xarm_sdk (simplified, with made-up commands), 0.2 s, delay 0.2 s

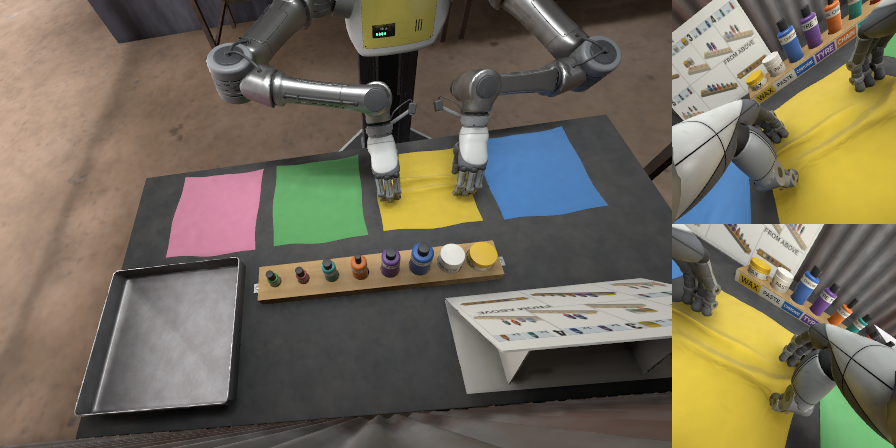R 590 -83 16, 2 9 -100, 100 -5 2, 54, tips 13 18 133, 25 88 135, 6 88 135, -11 88 132. L 598 87 16, 1 -9 -100, -100 5 -2, 53, tips 13 -18 134, 24 -88 135, 6 -87 135, -11 -89 132. Base. Camera 1118 -180 759, -50 -8 -86, 6 99 -12
right.set_servo_cartesian([590.1, -82.9, 16.2, 178.8, -5.0, 87.0])
right.set_gripper_position(439)
right.move_thumb(13.4, 18.5, 133.4)
right.move_index(25.2, 87.9, 135.0)
right.move_middle(6.5, 88.4, 134.9)
right.move_ring(-11.1, 88.5, 131.5)
left.set_servo_cartesian([598.4, 87.3, 16.2, -178.9, -5.0, -93.1])
left.set_gripper_position(435)
left.move_thumb(13.3, -18.3, 133.5)
left.move_index(24.4, -88.3, 134.9)
left.move_middle(6.5, -86.8, 135.1)
left.move_ring(-11.2, -88.6, 131.7)
base.move(0.0, 0.0, 0.0)

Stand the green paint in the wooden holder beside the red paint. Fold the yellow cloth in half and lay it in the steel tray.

right.set_servo_cartesian([589.2, -83.0, 13.3, 179.2, -5.0, 87.0])
right.set_gripper_position(536)
right.move_thumb(11.3, 6.6, 133.8)
right.move_index(25.3, 88.4, 135.0)
right.move_middle(6.4, 88.8, 135.2)
right.move_ring(-11.1, 89.0, 131.5)
left.set_servo_cartesian([597.9, 87.4, 14.0, -179.0, -5.0, -93.1])
left.set_gripper_position(543)
left.move_thumb(11.5, -6.9, 133.8)
left.move_index(24.4, -88.8, 134.8)
left.move_middle(6.5, -91.2, 135.2)
left.move_ring(-11.0, -89.3, 131.7)
base.move(-0.1, 0.0, 0.0)
